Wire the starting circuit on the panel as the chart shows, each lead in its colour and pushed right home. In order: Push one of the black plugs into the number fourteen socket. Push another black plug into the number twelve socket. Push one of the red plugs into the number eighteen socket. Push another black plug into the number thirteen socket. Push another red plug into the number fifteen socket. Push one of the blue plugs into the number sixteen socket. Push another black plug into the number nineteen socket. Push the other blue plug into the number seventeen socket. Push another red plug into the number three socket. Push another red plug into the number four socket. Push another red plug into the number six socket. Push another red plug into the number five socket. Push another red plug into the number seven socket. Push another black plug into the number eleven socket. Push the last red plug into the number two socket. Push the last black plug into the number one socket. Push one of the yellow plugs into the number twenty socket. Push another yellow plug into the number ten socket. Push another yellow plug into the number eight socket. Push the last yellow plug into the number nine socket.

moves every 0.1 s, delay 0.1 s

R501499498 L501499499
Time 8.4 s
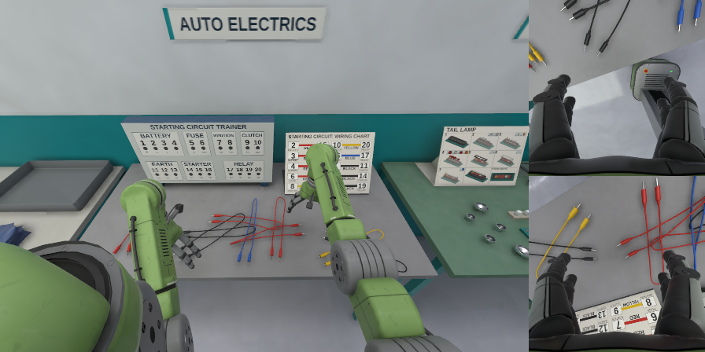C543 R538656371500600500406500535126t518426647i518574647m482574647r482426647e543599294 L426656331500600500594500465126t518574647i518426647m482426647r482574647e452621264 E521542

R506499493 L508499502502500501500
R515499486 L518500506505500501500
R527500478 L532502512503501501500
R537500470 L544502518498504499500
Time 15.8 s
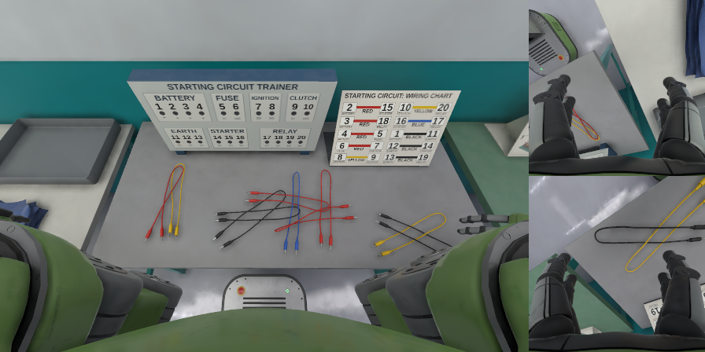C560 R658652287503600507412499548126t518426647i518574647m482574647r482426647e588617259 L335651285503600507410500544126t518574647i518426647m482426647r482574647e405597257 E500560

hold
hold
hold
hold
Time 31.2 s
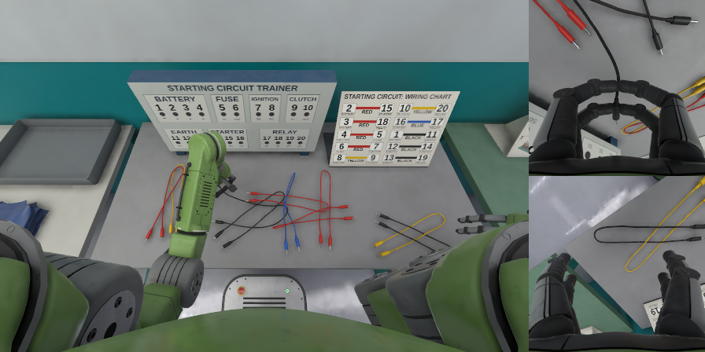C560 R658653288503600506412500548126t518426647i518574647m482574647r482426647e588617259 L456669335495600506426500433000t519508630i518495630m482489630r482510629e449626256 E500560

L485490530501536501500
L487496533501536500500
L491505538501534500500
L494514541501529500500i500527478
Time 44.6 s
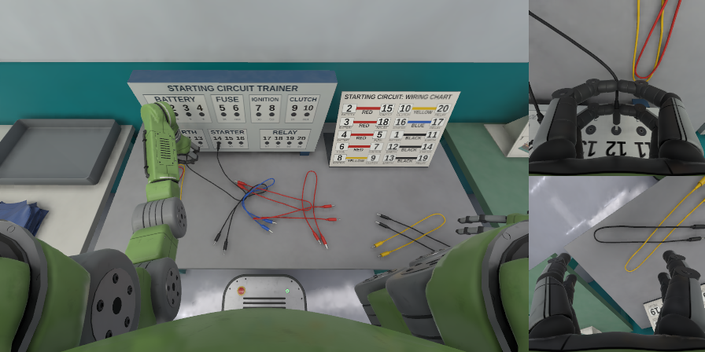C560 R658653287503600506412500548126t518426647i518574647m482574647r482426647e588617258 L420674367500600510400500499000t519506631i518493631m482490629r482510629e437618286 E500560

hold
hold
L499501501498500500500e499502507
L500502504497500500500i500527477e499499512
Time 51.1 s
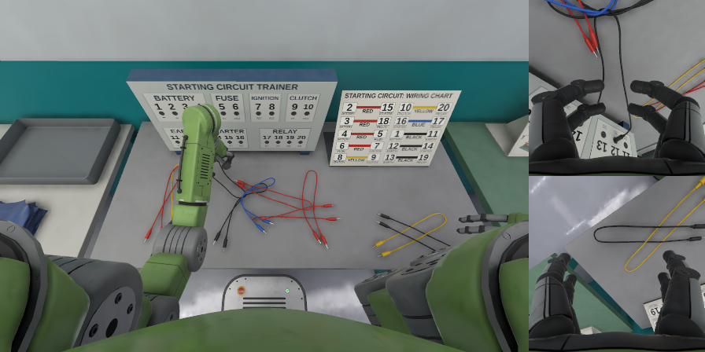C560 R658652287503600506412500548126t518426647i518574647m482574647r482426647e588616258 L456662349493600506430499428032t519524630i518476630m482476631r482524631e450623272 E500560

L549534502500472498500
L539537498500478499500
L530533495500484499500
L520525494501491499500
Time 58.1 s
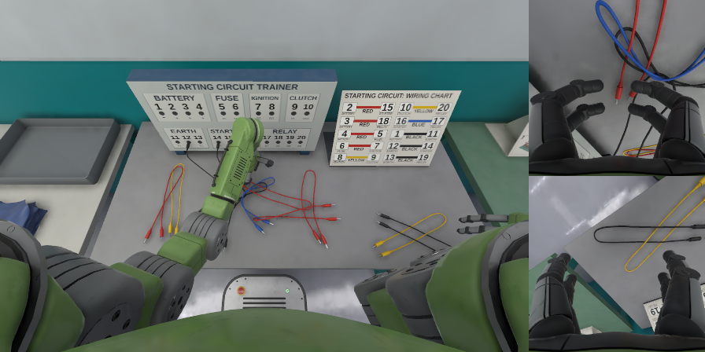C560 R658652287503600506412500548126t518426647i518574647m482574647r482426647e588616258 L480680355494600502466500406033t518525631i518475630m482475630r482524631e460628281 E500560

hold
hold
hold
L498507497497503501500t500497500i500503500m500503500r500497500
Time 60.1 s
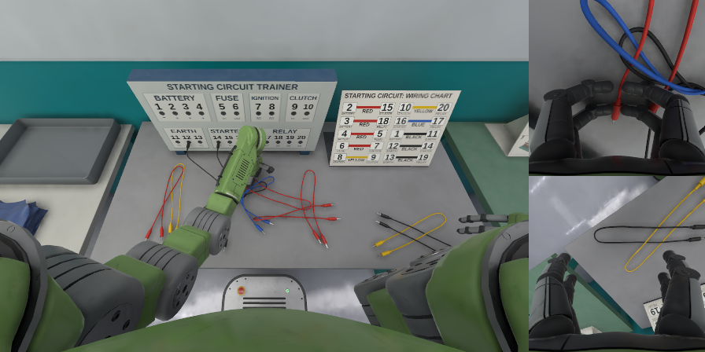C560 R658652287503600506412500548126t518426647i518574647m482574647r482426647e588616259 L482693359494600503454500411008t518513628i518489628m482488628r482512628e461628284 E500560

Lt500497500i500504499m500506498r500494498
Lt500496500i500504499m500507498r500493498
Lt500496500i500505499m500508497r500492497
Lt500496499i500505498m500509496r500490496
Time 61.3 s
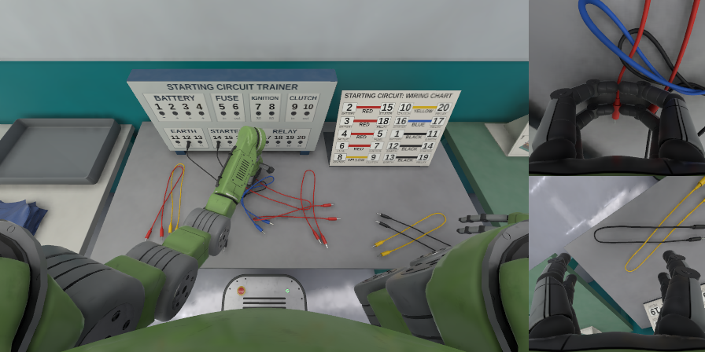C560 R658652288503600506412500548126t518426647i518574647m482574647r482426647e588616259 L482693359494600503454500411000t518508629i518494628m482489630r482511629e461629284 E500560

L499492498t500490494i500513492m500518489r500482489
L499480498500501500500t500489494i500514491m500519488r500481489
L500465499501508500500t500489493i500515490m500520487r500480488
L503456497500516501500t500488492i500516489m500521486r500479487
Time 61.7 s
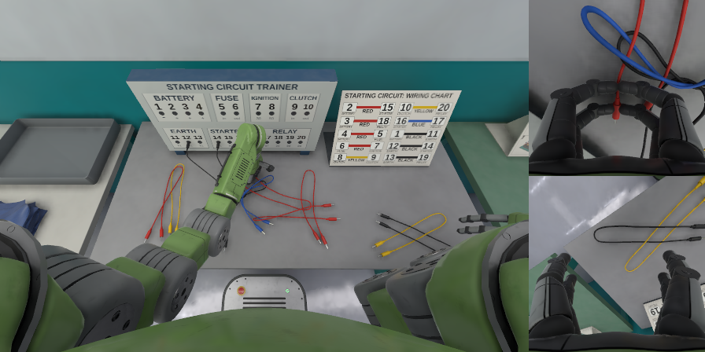C560 R658652287503600506412500548126t518426647i518574647m482574647r482426647e588616258 L482687358494600503453500412000t518508629i518494628m482490630r482511630e461628282 E500560

L513455493500525501500i500518488m500522486r500478486
L524460488500532501500t500487491m500523485
L532470485500536501500i500519486m500523484r500477484
L537478484500537501500t500486489i500520485m500524483r500476483
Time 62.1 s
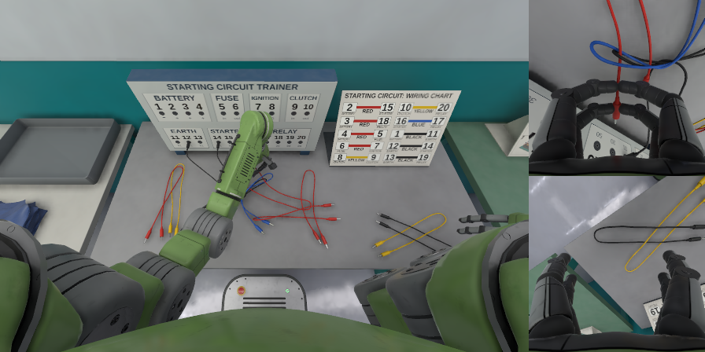C560 R658652287503600506412500548126t518426647i518574647m482574647r482426647e588616258 L489671355495600507424501435000t518507630i518494629m482490630r482511630e463626282 E500560

L541484486500536500500t500485489i500521485m500525483r500475483
L542488492500535500500i500521484m500525482r500474482
Re501501500 L533500511500531500500t500484488i500522484m500526481r500474481e516484513
L521512530501526500500i500523482m500527480r500473480
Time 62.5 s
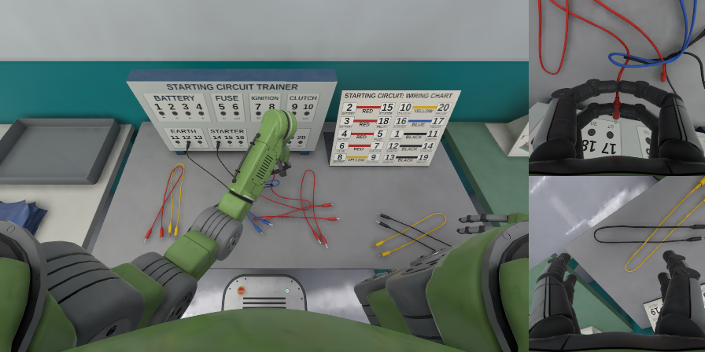C560 R658652287503600506412500548126t518426647i518574647m482574647r482426647e588616258 L506665352498600509402500480000t518507630i518494629m482490631r482510631e469623281 E500560

L509517537501515499500t500483487m500528479r500472479
L502516535501506499500t500483486i500524481m500528478
L499508526t500482486i500524480m500529478r500471478
L498502517
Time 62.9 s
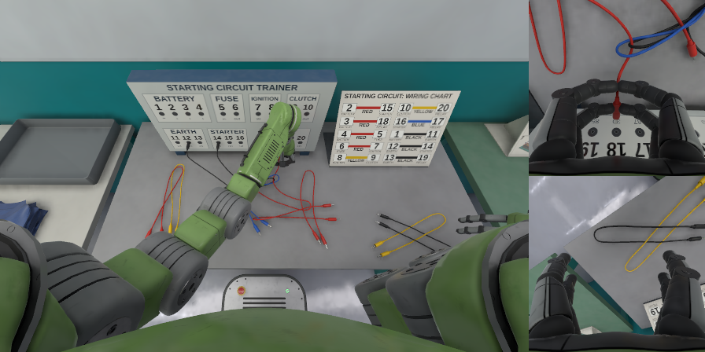C560 R657652287503600506412500548126t518426647i518574647m482574647r482426647e588617258 L510672366499600509400499499000t518507631i518494629m482490631r482510631e473616291 E500560

L498499508
Li500525480
Lt500482485m500529477
hold
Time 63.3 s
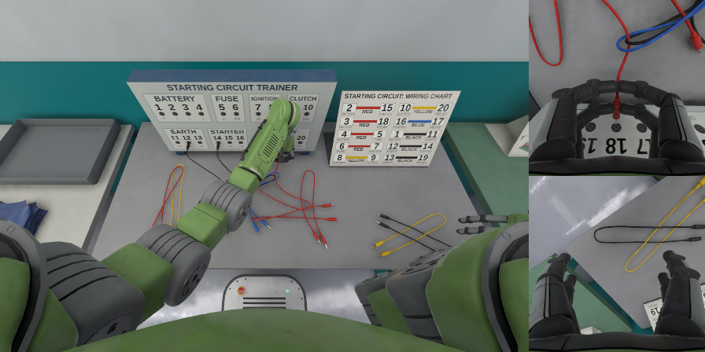C560 R658652287503600506412500548126t518426647i518574647m482574647r482426647e588617258 L509672369500600510400500499000t518507631i518494629m482490631r482510631e474614295 E500560

hold
L498500503
L498500507
L498499508
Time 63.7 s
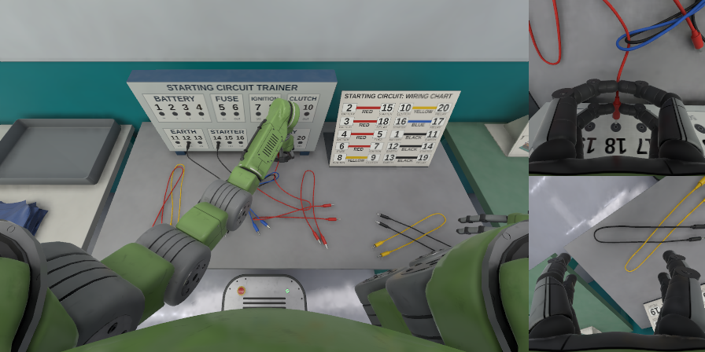C560 R658652287503600506412500548126t518426647i518574647m482574647r482426647e588617258 L509673370500600510400500499000t518507631i518494630m482490631r482510631e474614295 E500560

L499499507
L499498507
L499498508
L498498506
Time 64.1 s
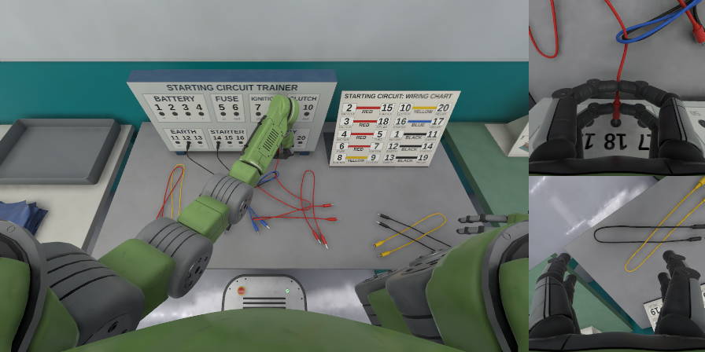C560 R658652287503600506412500548126t518426647i518574647m482574647r482426647e588617258 L509673374500600510400500499000t518507631i518494630m482490631r482510631e475612298 E500560

L498498504
hold
hold
hold
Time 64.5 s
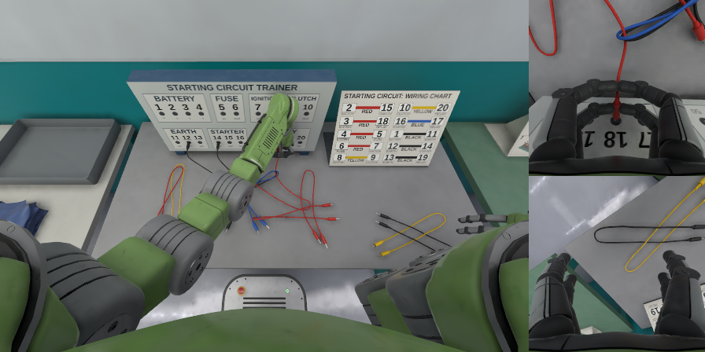C560 R657652287503600506412500548126t518426647i518574647m482574647r482426647e588617259 L509673375500600510400500499000t518507631i518494630m482490631r482510631e475610299 E500560

L499497505
L499496508
L499496511
L498497514
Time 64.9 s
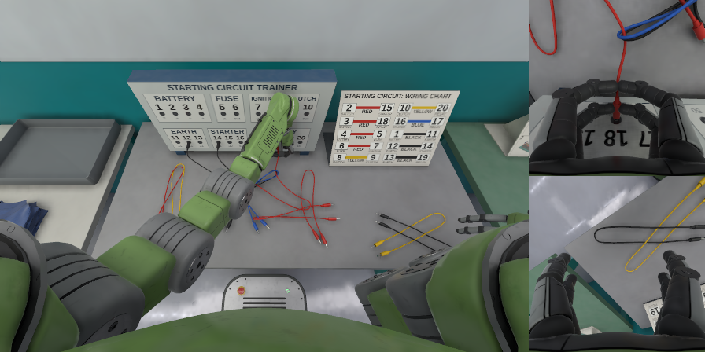C560 R657652288503600506412500548126t518426647i518574647m482574647r482426647e588617259 L509672376500600509400500499000t518507631i518494630m482490631r482510631e475610301 E500560

L498497514
L498498511
hold
hold
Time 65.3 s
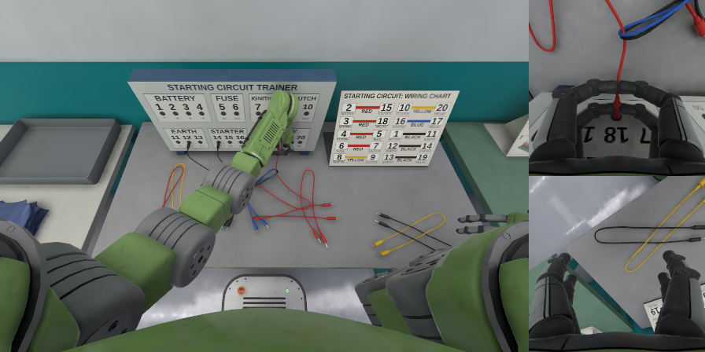C560 R657652288503600507412500548126t518426647i518574647m482574647r482426647e588617260 L509672378500600509400500499000t518507631i518494630m482490631r482510631e476607304 E500560

hold
hold
hold
hold
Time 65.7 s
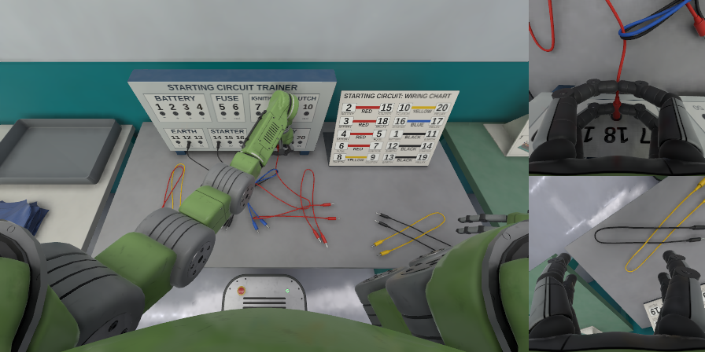C560 R658652288503600507412500548126t518426647i518574647m482574647r482426647e588617260 L509672378500600509400500499000t518507631i518494630m482490631r482510631e476607304 E500560

L498498505
L498498502t500485488i500521484m500525482r500475482
L498498500t500496495i500508494m500512492r500488492
L498497499t500506499i500494500m500498499r500502499
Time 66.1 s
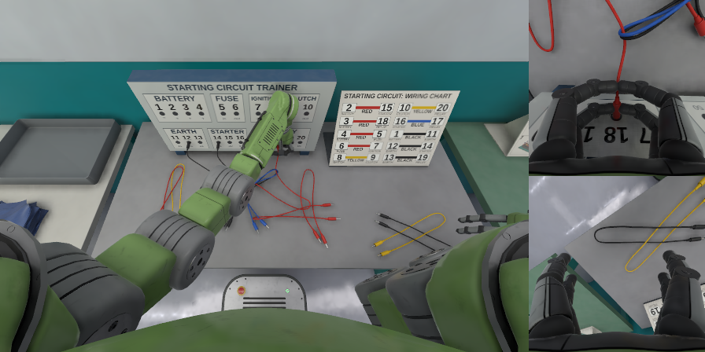C560 R657652288503600506412500548126t518426647i518574647m482574647r482426647e588617259 L509672377500600510400500499000t518507631i518494630m482490631r482510631e475608302 E500560

L498491492t500509500i500490501m500494500r500506500
L499484483500501500500t500509501i500488502m500494500r500507500
L499480471499504500500t500505501i500493502m500495500
L499479465499509500500t500501500m500498500r500502500
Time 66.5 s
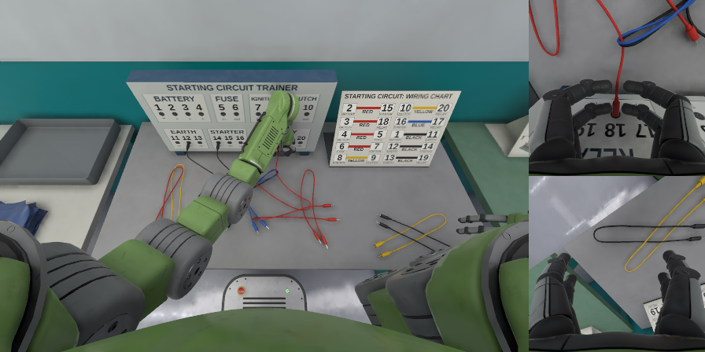C560 R657652287503600506412500548126t518426647i518574647m482574647r482426647e588617258 L509668372500599510400500500015t518516631i518485630m482485631r482516630e475611297 E500560

L499485466499519500500
L499492470499530500500r500499500
L499496475499537500500
L498497478499538500500t500503500i500498499m500498500r500502500
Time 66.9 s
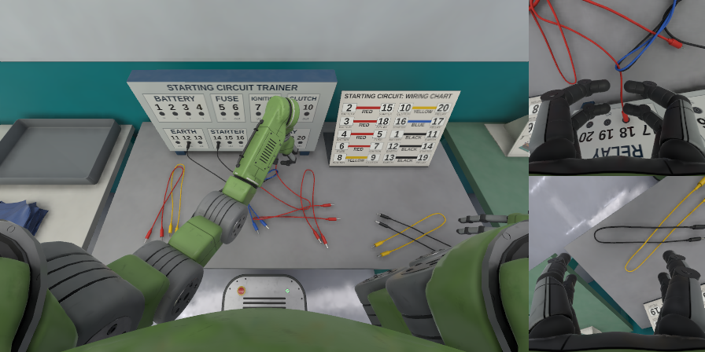C560 R658652287503600506412500548126t518426647i518574647m482574647r482426647e588617258 L509663360503599510405500530017t518516631i518483631m482484631r482517630e472616289 E500560

L497497480500538501500t500508500i500492499m500492500r500508500
L496498480500537501500t500508500i500492500
L495498481500537500500
L494498482499537500500
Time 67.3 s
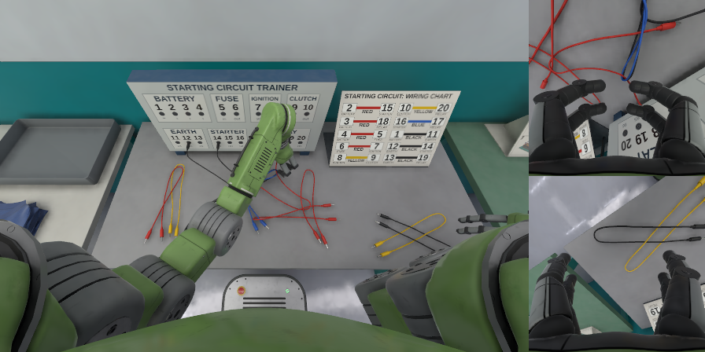C560 R658652287503600506412500548126t518426647i518574647m482574647r482426647e588617258 L509662352507600507433499575031t518523631i518477631m482477631r482523630e469618282 E500560

L493499483499538500500
L492499484499538501500
L492500485500538501500
L492500485500537500500
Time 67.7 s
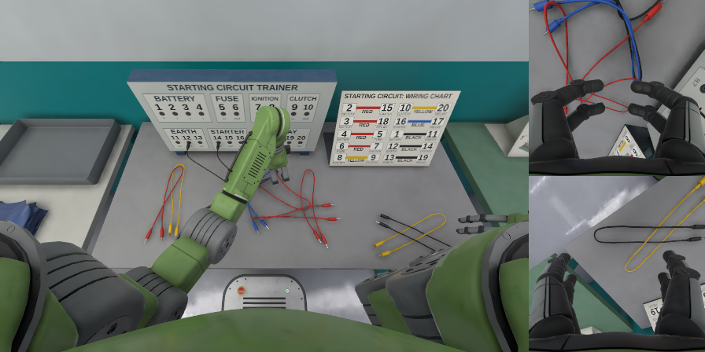C560 R658652287503600506412500548126t518426647i518574647m482574647r482426647e588617258 L506661345509600502481500598033t518525631i518475631m482476631r482524630e466618278 E500560

L491500486500537500500
L490499486500537500500
L490500486500537500500
L490500486500537500500
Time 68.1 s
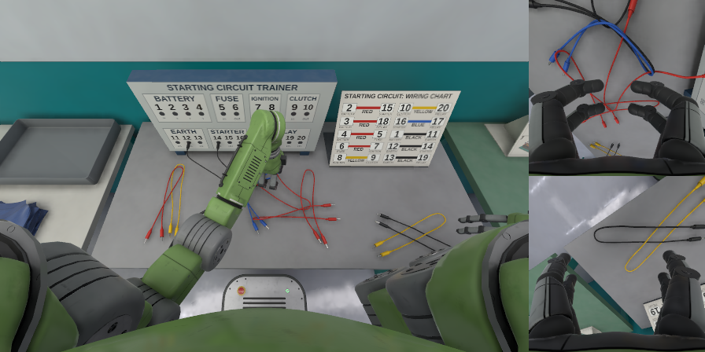C560 R658652287503600506412500548126t518426647i518574647m482574647r482426647e588617258 L503662340509600497533500594033t518525631i518475631m482476631r482524630e463616274 E500560

L489501487500538501500
L489501487501538501500
L489501486500537500500
L488501486500537500500
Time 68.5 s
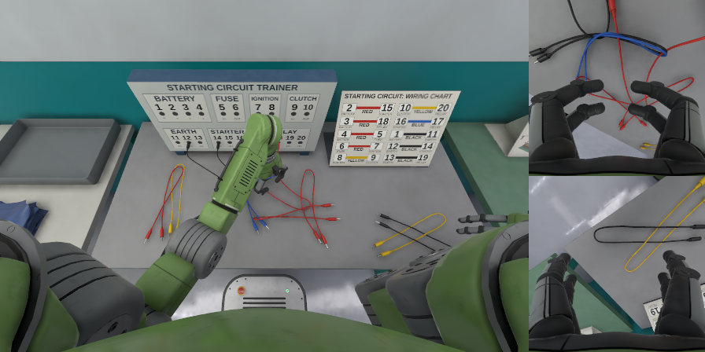C560 R658652287503600506412500548126t518426647i518574647m482574647r482426647e588617258 L499662334506600494577499564033t518525631i518475631m482476631r482524630e461614271 E500560

L488500486500537500500
L487501486501538500500
L487501485501538500500
L486502484500537500500
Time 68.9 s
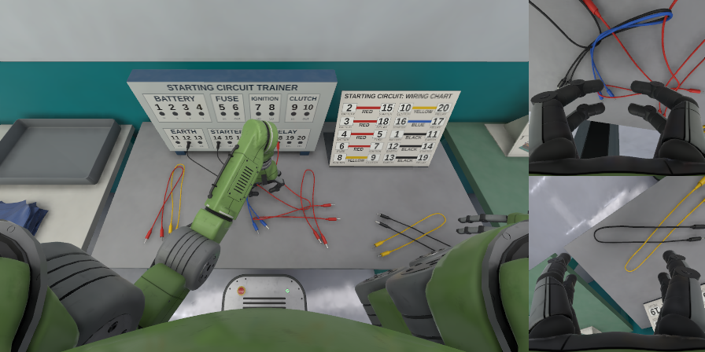C560 R658652287503600506412500548126t518426647i518574647m482574647r482426647e588617258 L494663329502600493599499517033t518525631i518475631m482476631r482524630e459612266 E500560

L485502482500537500500e493501485
L484502482500536500500e492506483
L484501481500529501500e491506482
L485500483500520501500e491503483
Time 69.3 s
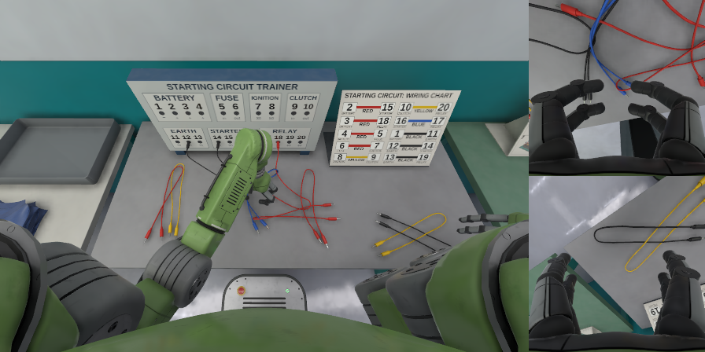C560 R658652287503600506412500548126t518426647i518574647m482574647r482426647e588617259 L488663322499600493594499466033t518525631i518475631m482476631r482524630e455611259 E500560

L490501488500510500500
hold
hold
hold
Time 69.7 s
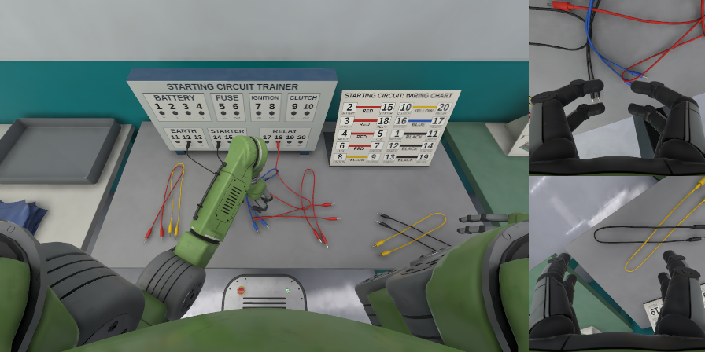C560 R658652288503600506412500548126t518426647i518574647m482574647r482426647e588617259 L485663319498600494589499454033t518525631i518475631m482476631r482524630e453612254 E500560

hold
B500501500
B500510500
B499525500
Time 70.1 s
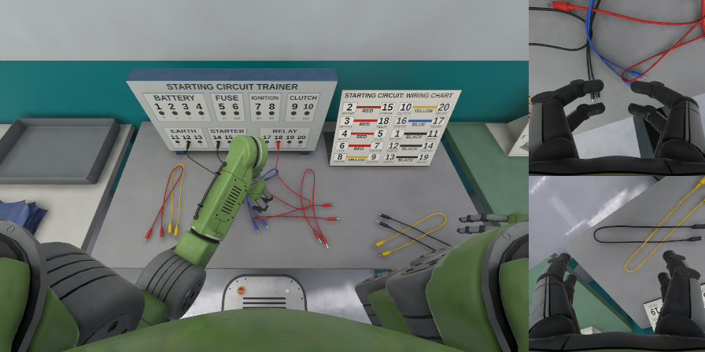C560 R658652287503600506412500548126t518426647i518574647m482574647r482426647e588617259 L485663318497600494589500454033t518525631i518475631m482476631r482524630e453612254 E500560

B499541500
B498549500
B499550499
B499541499
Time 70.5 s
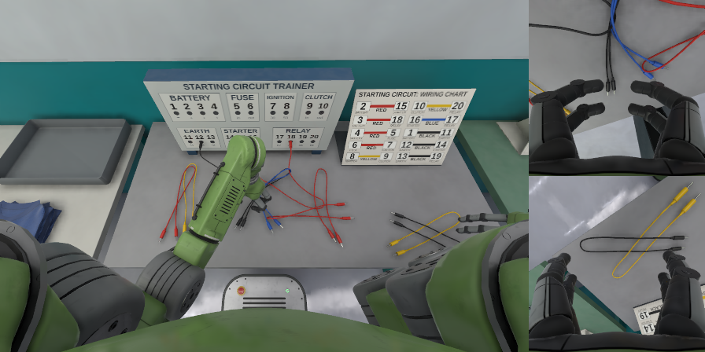C560 R656652287503600506412500548126t518426647i518574647m482574647r482426647e589617259 L484663318497600494589499454033t518525631i518475631m482476631r482524630e454612253 E500560

B499525500
hold
L510499499
hold
